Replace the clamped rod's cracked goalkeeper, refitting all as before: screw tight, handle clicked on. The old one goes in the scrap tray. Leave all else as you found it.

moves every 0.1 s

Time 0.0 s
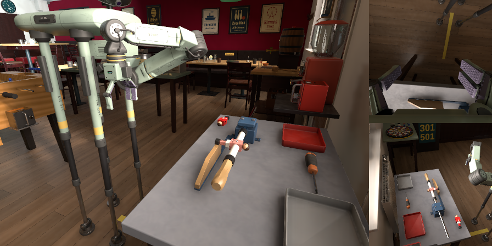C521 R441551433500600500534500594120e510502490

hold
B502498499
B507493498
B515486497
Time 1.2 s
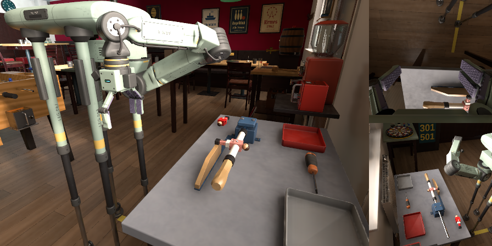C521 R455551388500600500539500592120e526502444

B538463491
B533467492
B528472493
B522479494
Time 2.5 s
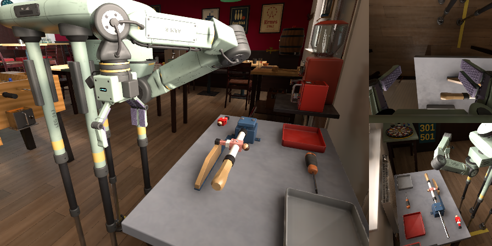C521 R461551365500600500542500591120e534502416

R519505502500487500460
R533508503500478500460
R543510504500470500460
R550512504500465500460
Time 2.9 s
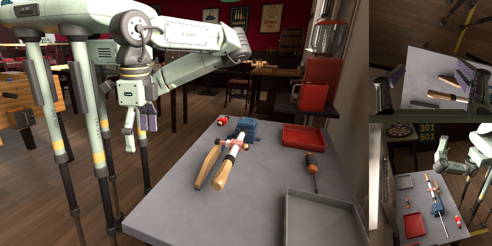C521 R473554366500600500513500599103e538503428

R555514505500462500460
R556514505500462500460e510519539
R556513505500462499464e508520534
R557514504500461499500
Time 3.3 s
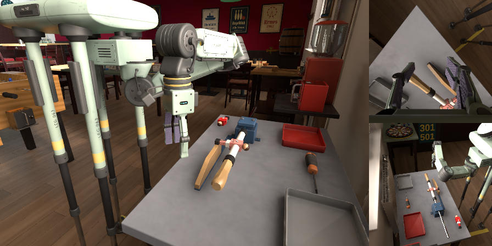C521 R497560368499600500458500591066e542509446

R556513505500462499500
R552512505500464499500
R548511504500467499500
R538509502500474499500
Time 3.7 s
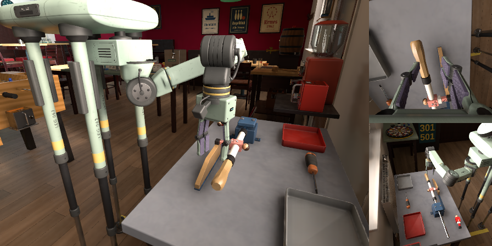C521 R519566370499600500417499556048e541510458

R526506502500482499500
R512503501500491499500
hold
hold
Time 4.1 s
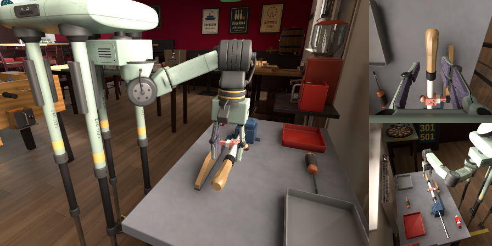C521 R526567371500600500409500541048e541510460

hold
hold
R499505499500501500500
R498511498
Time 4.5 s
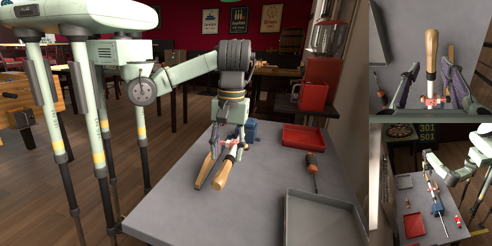C521 R526568371500600500409500542048e541510459

R497519499500501500500
R497524500500501500500
R499521500
R500515499500501500460
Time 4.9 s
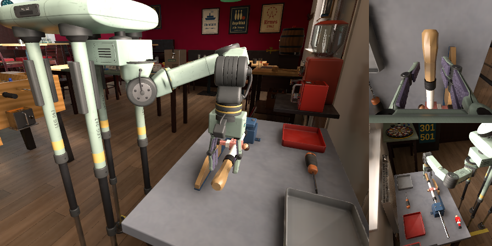C521 R525577370500600500410500543049e542514459

R500509500499500500460
R500506500499500500460
R500502500500500500460
R500500500500500500466
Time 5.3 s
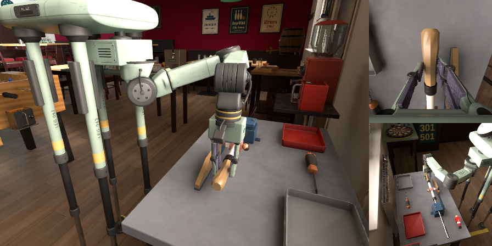C521 R525580370500600500410500544028e543515459

R500500500500500500500
hold
hold
hold
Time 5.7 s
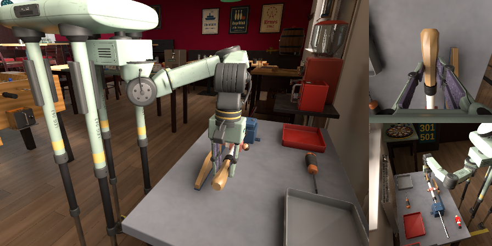C521 R525580370500600500410500544027e543515459

R498500495
R496500490
R493500484
R492499483
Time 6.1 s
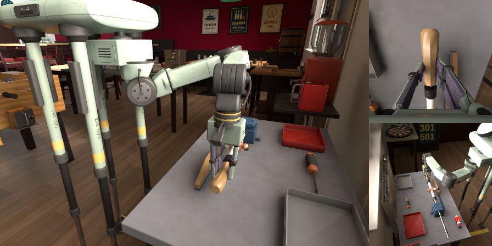C521 R523580367500600500410500544027e543515455

R489499477
R487500470
R495500469
R508499473
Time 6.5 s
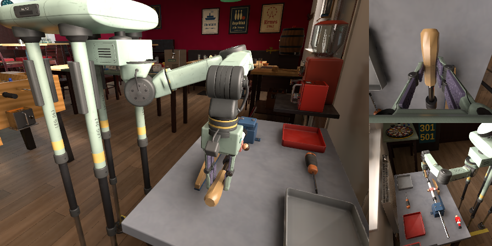C521 R519580355500600500410500544027e544514442

R527499476
R542499479498500501500
R550499480
R554499480
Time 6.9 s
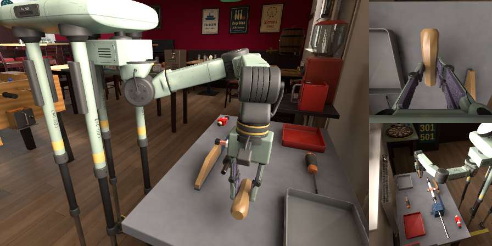C521 R535579346498600499410499544027e544517436

R554499480499500499500
R554499480
R555499480498500499500
R554501480498500500500
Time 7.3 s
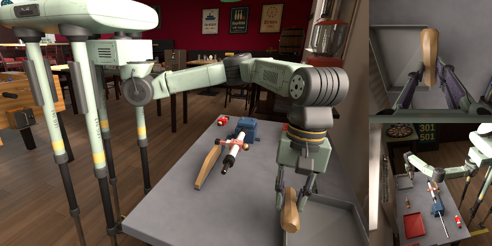C521 R558579337498600498410499544027e544521428

R552505481
R548510482
R535518487499500499500
R519525493
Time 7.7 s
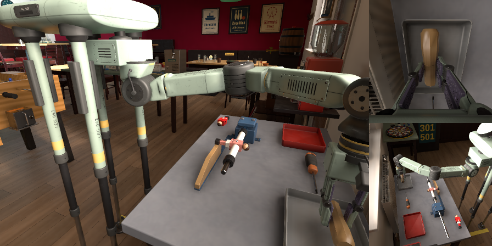C521 R577584330497600497410498543027e542526414

R508522497
R503516499499500499500
R500507500
R499502501500500500516
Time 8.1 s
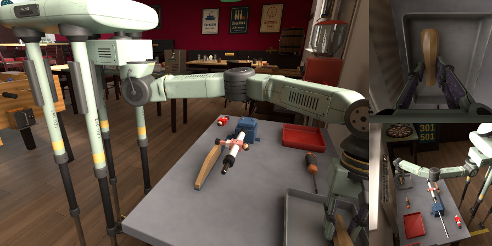C521 R579591329498600496410500544027e542530414

hold
R500500500
hold
hold
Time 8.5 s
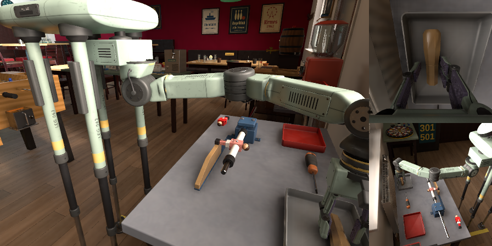C521 R579591330498600497410500544043e542530414

hold
hold
hold
hold
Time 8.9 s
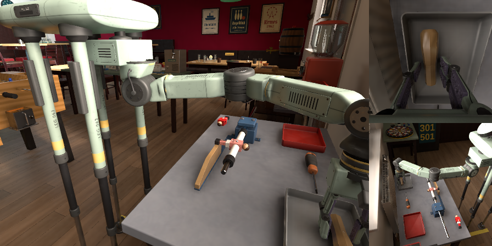C521 R579591330498600497410500544043e542530414

R500492500
R500482500
R498469502
R494460506500500500507
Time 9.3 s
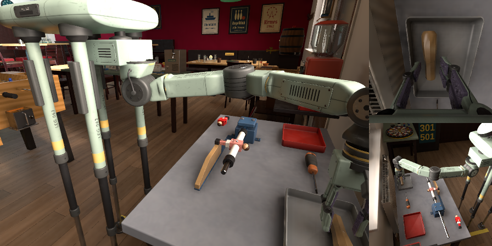C521 R578584330498600497410500544043e541526414

R486458516
R477464525
R471479533501500500500
R465490539
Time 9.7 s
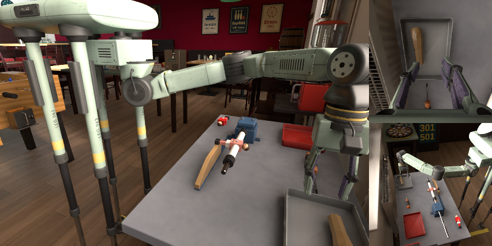C521 R570569339499600497410501544050e543517427

R464497541501500500500
R463499542
R462500541502500501500
R462501541502500501500
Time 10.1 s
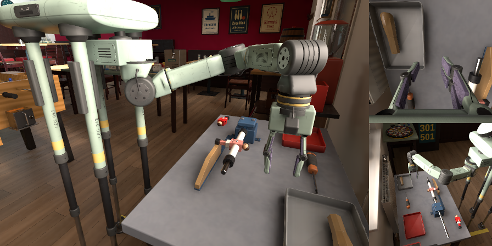C521 R554568357500600497410501544050e543513448

R462501541
R463500541501500501500
R465500539
R468501535502500501500
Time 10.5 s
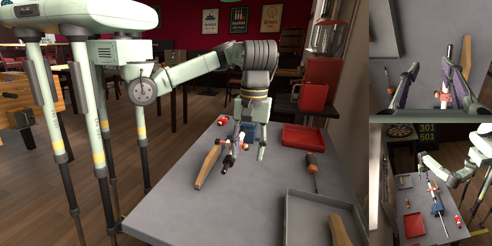C521 R539568374500600498410501544050e540511465

R475501527
R483501518
R492500509
hold
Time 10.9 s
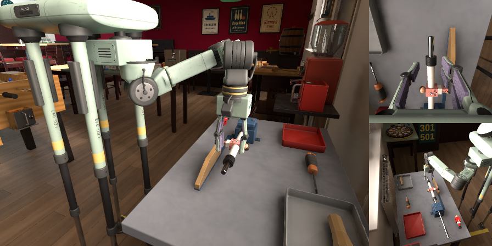C521 R531568382500600499410500544050e537510473

hold
hold
R500506500
R500512500
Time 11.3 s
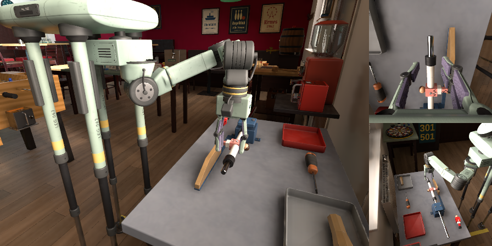C521 R531569382500600500410500544050e537510473

R500519500
R500522500
R500520501
R500515501500500500460
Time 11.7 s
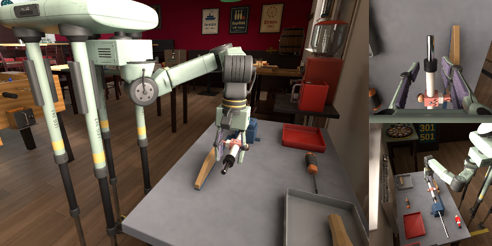C521 R531577383499600500410500544050e539514473

R500509500500500499460
R500505500500500500460
R500502500500499500460
R500501500500499500463
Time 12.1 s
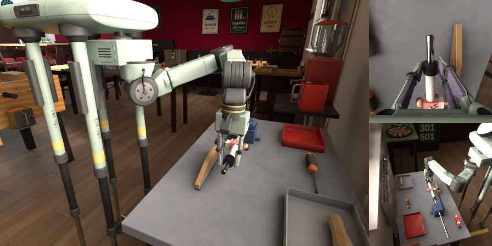C521 R531580383500600500410500543031e539515473

hold
hold
hold
hold
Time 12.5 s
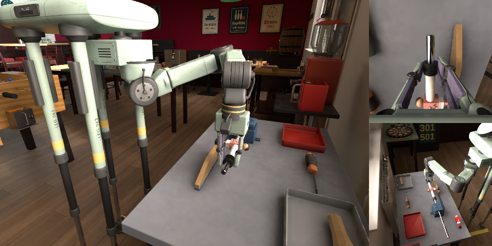C521 R531580383500600500410500543031e539515472

R496500493
R492500484
R487500472
R483500465
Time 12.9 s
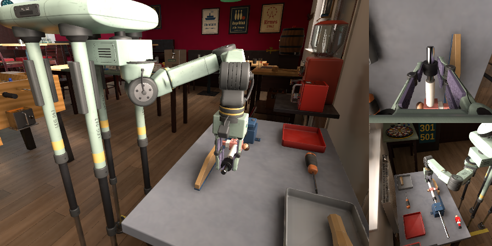C521 R528580376500600500410500543030e541514465

R482500462
R485500464
R497500470
R513499477
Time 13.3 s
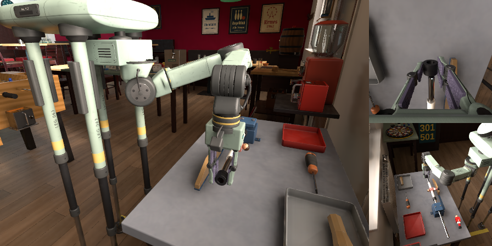C521 R523580361500600501410500543030e543513449

R532499483
R546499486
R554500488
R556500489
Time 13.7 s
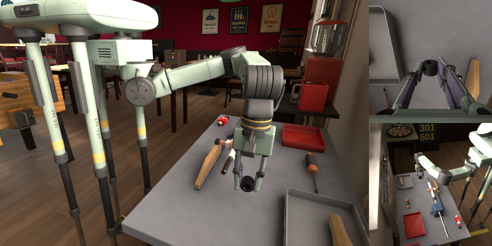C521 R540580355499600500410499543030e544516445

R557499489
R556499488
R555499488
R556501488
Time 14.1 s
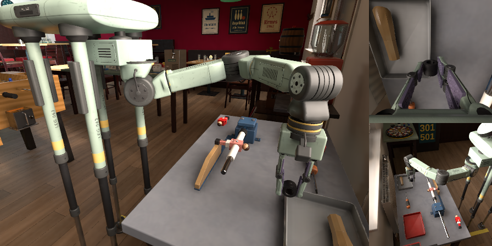C521 R563579350499600500410499543030e545519438

R555504489
R549510490
R535519493
R520525496
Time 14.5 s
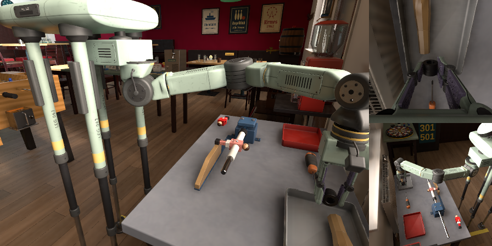C521 R583584346499600500410499543030e545524427

R509523498
R503516499
R500508500
R500502500500500500513
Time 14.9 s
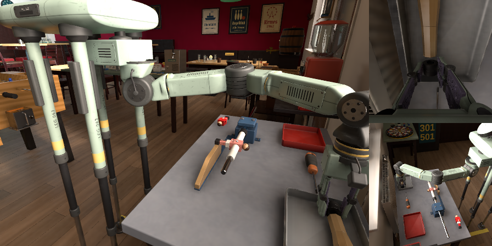C521 R586591345500600500410500543030e545528426

hold
hold
hold
hold
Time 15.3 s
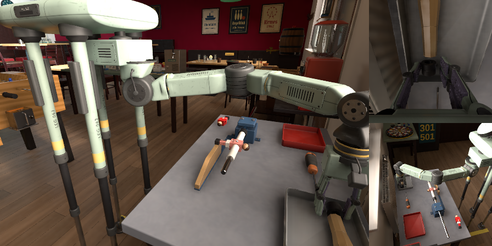C521 R586591345500600500410500543044e545528426

hold
hold
R500492500
R499483500
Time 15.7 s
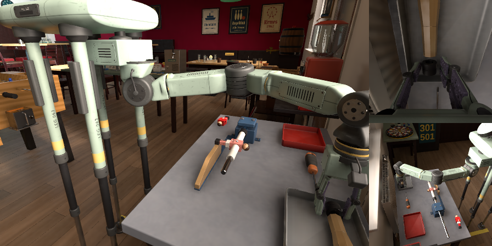C521 R586590345500600500410500543044e545528426

R498470502
R494462506
R486460514
R477465524
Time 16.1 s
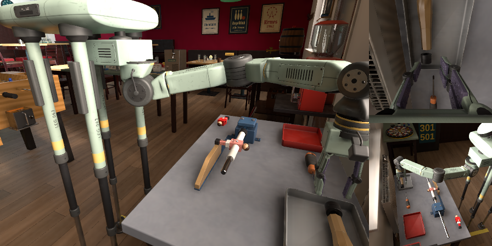C521 R582575348500600500410500543044e544520430

R470478532
R465489536
R462496539
R462499539
